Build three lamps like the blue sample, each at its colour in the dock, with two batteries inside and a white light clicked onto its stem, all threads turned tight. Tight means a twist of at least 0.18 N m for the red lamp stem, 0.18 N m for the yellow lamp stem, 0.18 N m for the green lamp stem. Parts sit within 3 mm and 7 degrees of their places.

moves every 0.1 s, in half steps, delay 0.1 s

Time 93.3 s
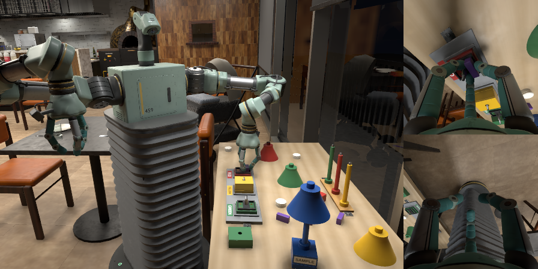C519 R412568429500600500433500574034t500475647i521513647m479512647e347528445 L542627520496600499600504494020t500516648i516490648m485490647e581556580

Lt500503499i503499500m497498500
Lt500503499i504497501m496497501
Lt500505500i504497501m496497501
Lt500506501i503498501
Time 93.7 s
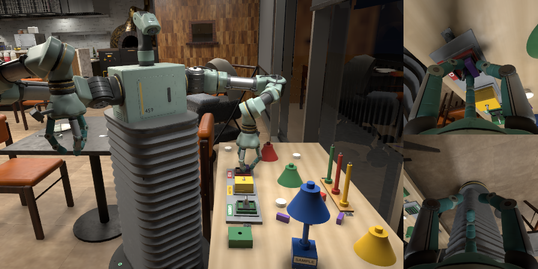C519 R413568429500600500433500574034t500475647i521513647m479512647e347528445 L542627520496600499600504494028t500521646i519489647m482488647e581556580

Lt500504501i502499500m498500500
hold
Li501500499m499501499
Lt500499499m499500499
Lt500499500
Lm499500500
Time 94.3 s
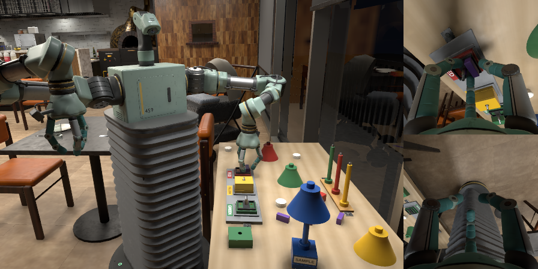C519 R412568429500600500433500574034t500475647i521513647m479512647e347528445 L542627520496600499600504494035t500525647i523487647m478487646e581556580

hold
L500488502t500501500
L499472504
L500448498500496500500
L502428490500492500500
L506422469500482498500e502458468
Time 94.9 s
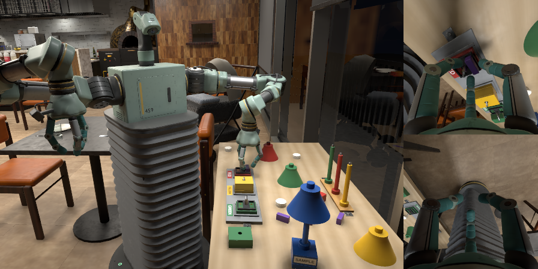C519 R413568429500600500433500574034t500475647i521513647m479512647e347528445 L542624520496600499600504495036t500526647i523487647m477487647e581554580

L513432443502472498500
L518448418502462498500
L524462399502456500500
L526470385500454498500
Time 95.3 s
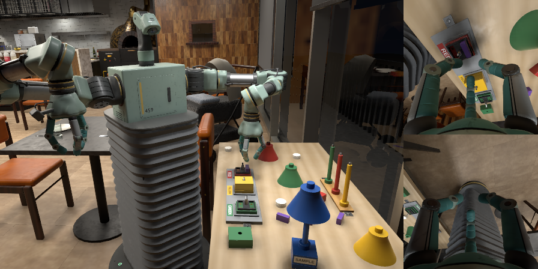C519 R412568429500600500433500574034t500475647i521513647m479512647e347528445 L544613512497600500600503508036t500526647i523487647m477487647e581548573

L529478379500454498500
L530486375500456498500
L531492373500456498500
L531498372500456498500
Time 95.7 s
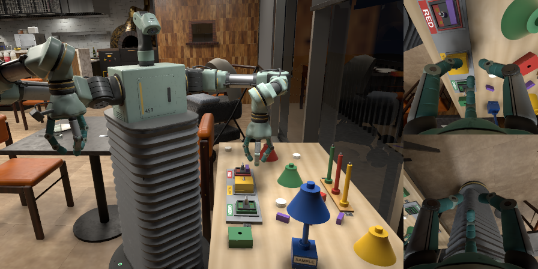C519 R413568429500600500433500574034t500475647i521513647m479512647e347528445 L549609493498600500594502534036t500526647i523487647m477487647e579547557

L531502372500456498500
L531508372498456498500
L531514373498456498500
L529522381498456498500
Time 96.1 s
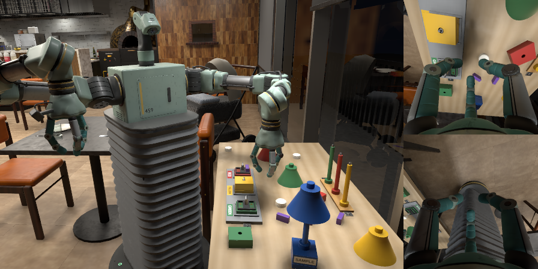C519 R412568429500600500433500574034t500475647i521513647m479512647e347528445 L554609471498600501582501557036t500526647i523487647m477487647e572548539

L527528391498456498500
L524534407499462496500
L521540425499472496500
L514546448498482498500
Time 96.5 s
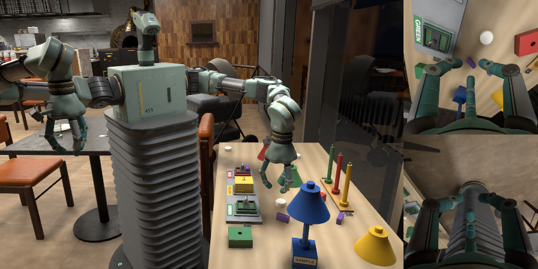C519 R412568429500600500433500574034t500475647i521513647m479512647e346528445 L558614451499600501566501575036t500526647i523487647m477487647e561550522

L510550469
L507540487
L502526498498498498500
hold
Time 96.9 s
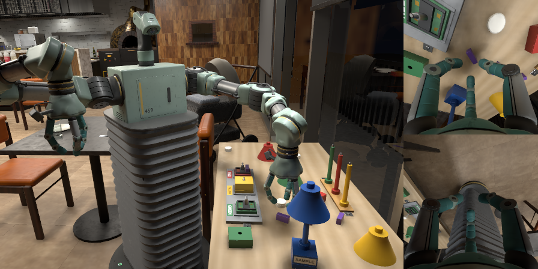C519 R412568429500600500433500574034t500475647i521513647m479512647e346528445 L560622444499600500560500580036t500526647i523487647m477487647e554555514

hold
hold
hold
L501516504
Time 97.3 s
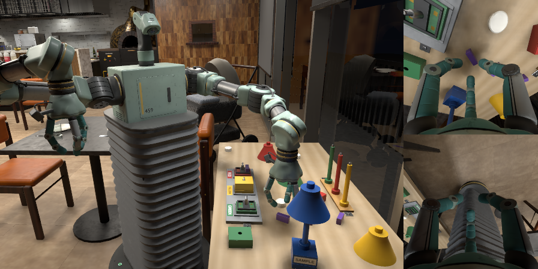C519 R412568429500600500433500574034t500475647i521513647m479512647e346528445 L560623444500600500559500581036t500526647i523487647m477487647e554556514

L503534505
L503550505
L501552504
L499544504
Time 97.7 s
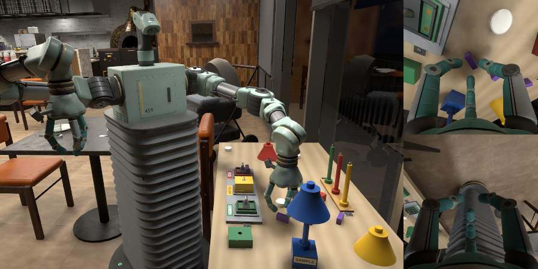C519 R412568429500600500433500574034t500475647i521513647m479512647e346528445 L561629444500600500559500580036t500526647i523487647m477487647e553559514

L499532504
L499516504
hold
hold
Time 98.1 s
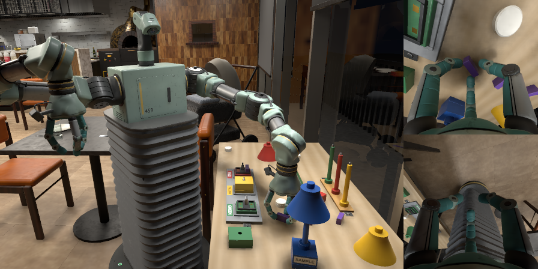C519 R412568429500600500433500574034t500475647i521513647m479512647e346528445 L561635444500600500559500580036t500526647i523487647m477487647e551563513

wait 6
Lt500497501i497501501m502502501
hold
Lt500497501m503501501
Lt500497501i497502500m503501501
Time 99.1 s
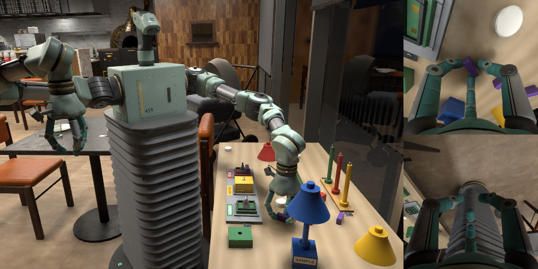C519 R412568429500600500433500574034t500475647i521513647m479512647e346528445 L561635444500600500559500580032t500523648i521488648m479488647e551563513

Lt500496501i497502500m503501500
Lt500496500i497502500m504502500
Lt500494499i496503499m504503499
Lt500493498i496503499m504503499
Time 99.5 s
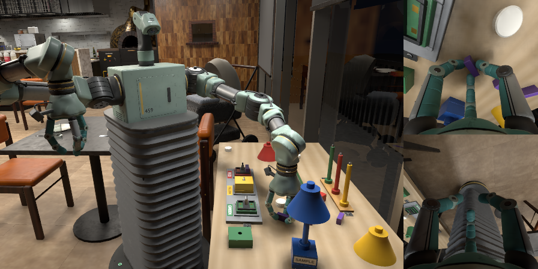C519 R412568429500600500433500574034t500475647i521513647m479512647e346528445 L561635444500600500559500581025t500519648i518489648m482489648e551563513

Lt500493498i496503499m504503499
Lt500493498i496503499m505503499
L499496504t500492498i496504498m505504498
Lt500492497i495506497m505505497
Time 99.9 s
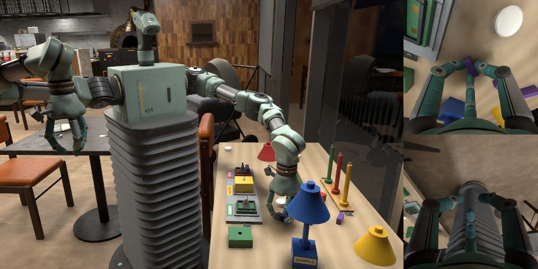C519 R412568429500600500433500574034t500475647i521513647m479512647e347528445 L561635444500600500559500581020t500516648i515490648m485490648e551563513

Lt500491496i496507497m504507497
Lt500490495
L499482506500502502500i497507497m503507497
L497456506500506502500
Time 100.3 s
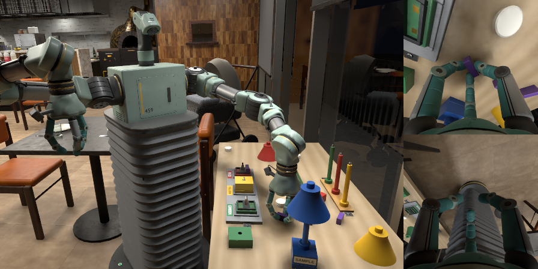C519 R412568429500600500433500574034t500475647i521513647m479512647e346528445 L561634444500600500559500580018t500515648i515490647m486490647e551563513

L483426513498526500500
L463406523498556498500
L442404536500584498500
L425414542500600498500
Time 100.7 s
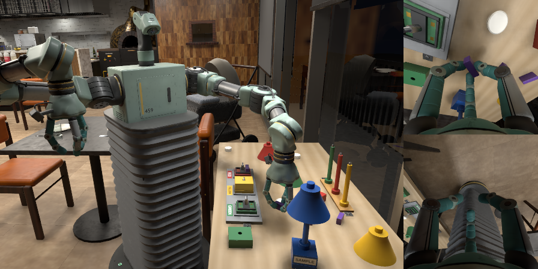C519 R412568429500600500433500574034t500475647i521513647m479512647e346528445 L557623446501600499573500568018t500515648i515490647m486490647e555557516

L418436545502604498500
L418460545502604498500
L429490539502590498500
L447522531502566500500
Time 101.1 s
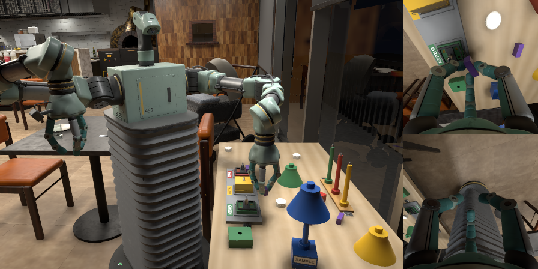C519 R412568429500600500433500574034t500475647i521513647m479512647e346528445 L544613452502600499599498516018t500515648i515490647m486490647e561548521

L468544520502540500500
L486554511
L493544507
L497526504
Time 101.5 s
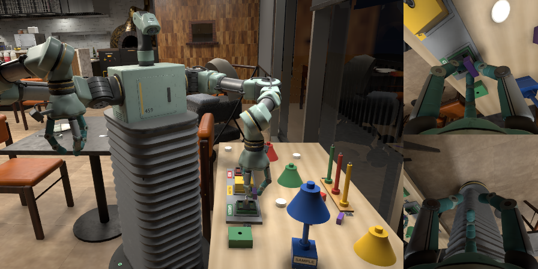C519 R412568429500600500433500574034t500475647i521513647m479512647e347528445 L539620455502600500600498492018t500515648i515490647m486490647e561550522

hold
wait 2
L502496502
L500498502500500498500
L496502501505500487500
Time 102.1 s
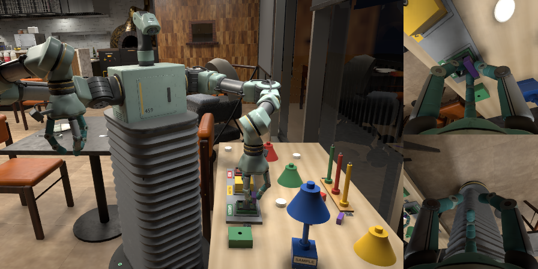C519 R412568429500600500433500574034t500475647i521513647m479512647e347528445 L538623456502600500600498492018t500515648i515490647m486490647e561552522

L490506500509500475500
L484508499513500466500
L482510497513498464500
L488510498510498471500
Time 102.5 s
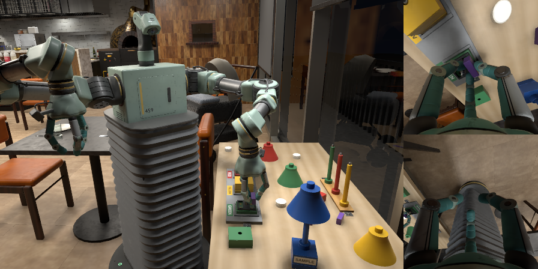C519 R412568429500600500433500574034t500475647i521513647m479512647e347528445 L538624455512599504599488491018t500515648i515490647m486490647e557551517

L494510501
L498506502
L496504499
L494500497
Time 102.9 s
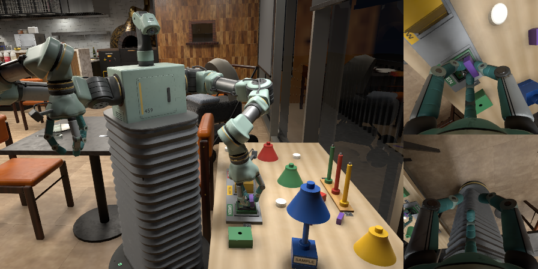C519 R412568429500600500433500574034t500475647i521513647m479512647e347528445 L536626455525597508597476492018t500515648i515490647m486490647e552550512

L493498497500500502500
L496498497500500508500
L500498500501498516500
L506498501502498523500t500491496
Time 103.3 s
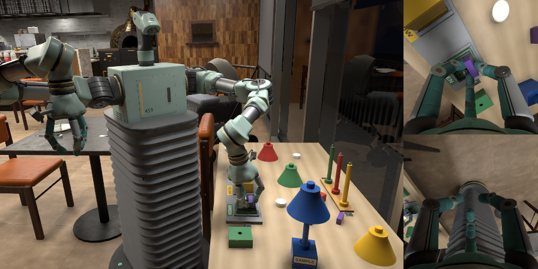C519 R412568429500600500433500574034t500475647i521513647m479512647e347528445 L535626454524597509597477492018t500516648i515491647m486490647e551550511

L508500502499498526500
L507500503493498525500
L509502506488498522500i497504498
L508504510483500515500
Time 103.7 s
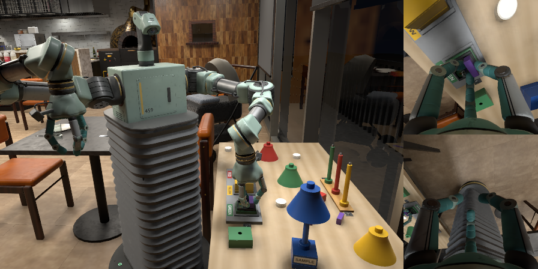C519 R412568429500600500433500574034t500475647i521513647m479512647e347528445 L536626454510599509599490493018t500516648i515491647m486490647e554552514

L506504509482500509500
hold
hold
L501498504
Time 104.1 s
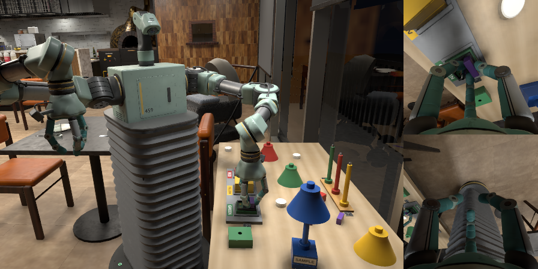C519 R412568429500600500433500574034t500475647i521513647m479512647e347528445 L537627455503600500600497493018t500516648i515491647m486490647e559555520

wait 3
L501498504
hold
hold
Lt500503499i503499499m497499499
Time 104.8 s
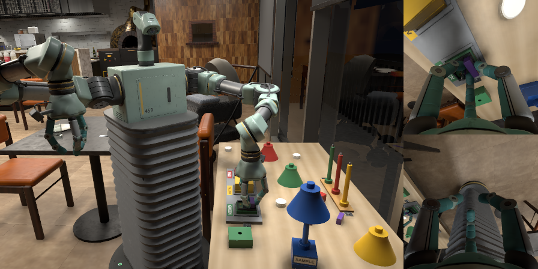C519 R412568429500600500433500574034t500475647i521513647m479512647e347528445 L537627455503600499600497494018t500516648i515490647m486490647e559556520

hold
Lt500503499
L502498502498500500500t500503499i503499500m497499500
Lt500504499i504497501m497498500
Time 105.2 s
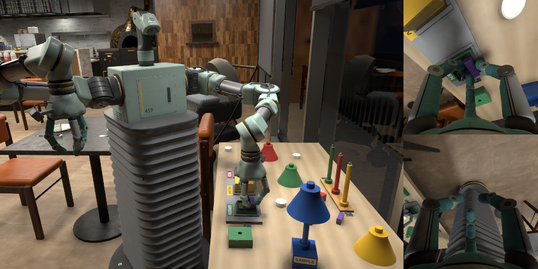C519 R412568429500600500433500574034t500475647i521513647m479512647e347528445 L537628455503600499600497494023t500519647i517489646m484489646e559556521

Lt500505501i504497501m496497501
Lt500506501m496497501
Li504497501
Li505497502
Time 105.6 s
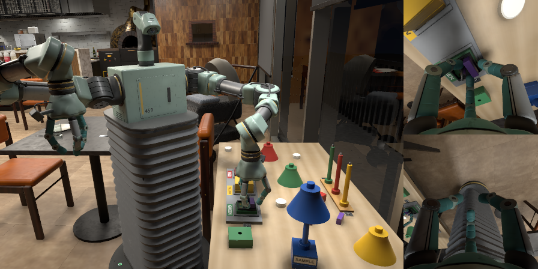C519 R412568429500600500433500574034t500475647i521513647m479512647e347528445 L537628455504600499600496494033t500525647i520487646m480486646e560556521

hold
hold
L499480504t500498499i500502500m500502500
L499460504
L502430509
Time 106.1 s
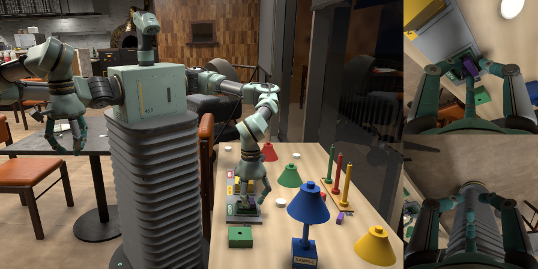C519 R412568429500600500433500574034t500475647i521513647m479512647e347528445 L537626455503600499600496494036t500526647i522487647m479487647e560555521

L507408516500500502500
L515390529i499500500
L524382543
L531382559502500502500
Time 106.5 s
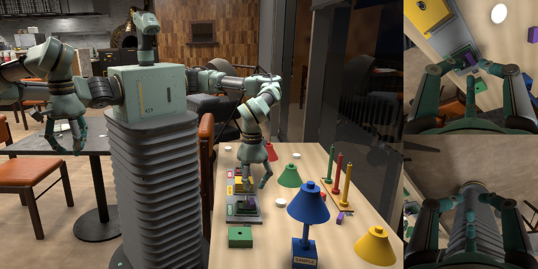C519 R412568429500600500433500574034t500475647i521513647m479512647e347528445 L538612457503600498600497494034t500525646i521488647m479488646e562547523

L538384568
L542390575502500502500
L544394580
L545402584502500502500
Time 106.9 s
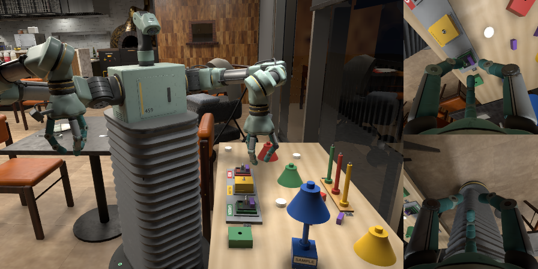C519 R412568429500600500433500574034t500475647i521513647m479512647e347528445 L545593468502600499600498494033t500525646i521488647m479488646e568535533

L546412586502500502500
L545432582
L541454573502500502500
L530486557
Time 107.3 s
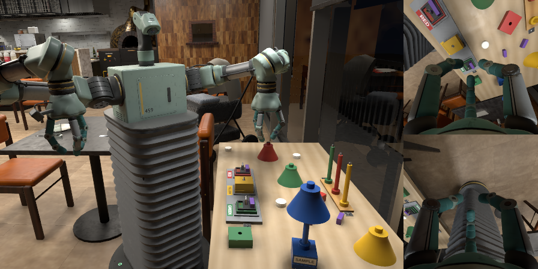C519 R412568429500600500433500574034t500475647i521513647m479512647e346528445 L552579481501600499600499494033t500525646i521488647m479488646e573526547

L521510541
L512516523
hold
hold
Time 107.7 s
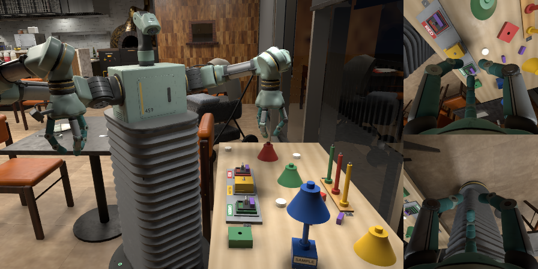C519 R412568429500600500433500574034t500475647i521513647m479512647e347528445 L556580487500600499600500494033t500525646i521488647m479488646e576526555

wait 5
L498498502
hold
hold
hold
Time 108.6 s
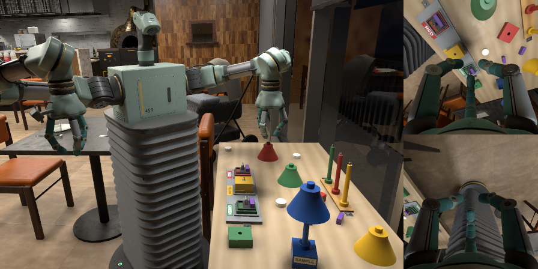C519 R412568429500600500433500574034t500475647i521513647m479512647e347528445 L556580487500600500600500494033t500525646i521488647m479488646e576526555

hold
B503497500
B512490500
B525480501
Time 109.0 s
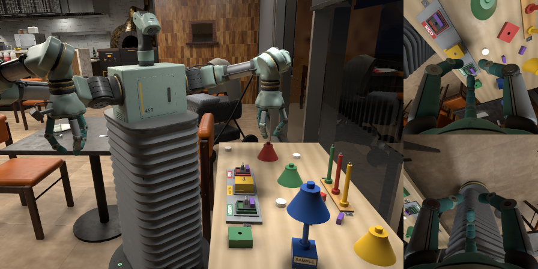C519 R412567429500600500433500574034t500475647i521513647m479512647e346528445 L556580487500600499600500494033t500525646i521488647m479488646e576526555

B535471501
L497502485502500500500 B540467501
B539468501
B532474501
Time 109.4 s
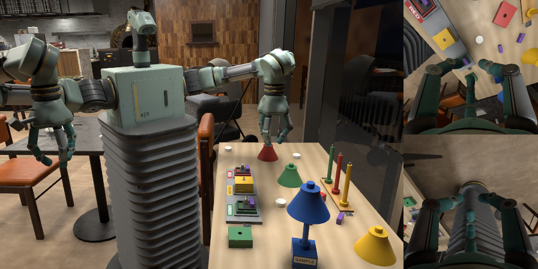C519 R411568408500600500433500574034t500475647i521513647m479512647e346528427 L554581466500600500600500494033t500525646i521488647m479488646e574526537

B520483500
hold
hold
hold
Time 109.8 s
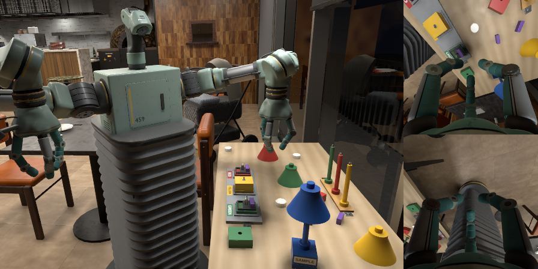C519 R410568399500600500432500574034t500475647i521513647m479512647e344528415 L553580458500600500600500494033t500525646i521488647m479488646e574526527

hold
hold
hold
hold
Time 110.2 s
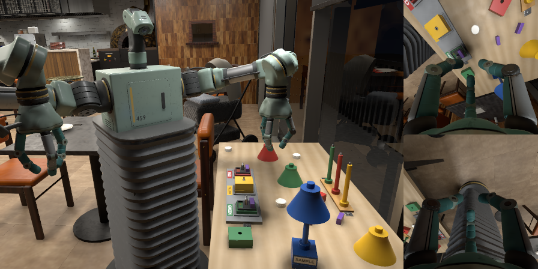C519 R411568400500600500432500574034t500475647i521513647m479512647e345528416 L554581458500600500600500494033t500525646i521488647m479488646e574526526

hold
hold
hold
hold
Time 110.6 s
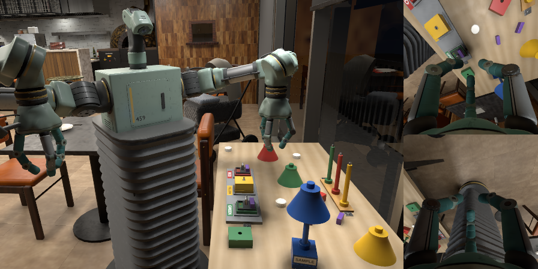C519 R410568400500600500432500574034t500475647i521513647m479512647e344528416 L554580459500600500600500494033t500525646i521488647m479488646e574526526

hold
hold
L513490494500502500500t500501500i502499500m499499500
L531486486500506500500
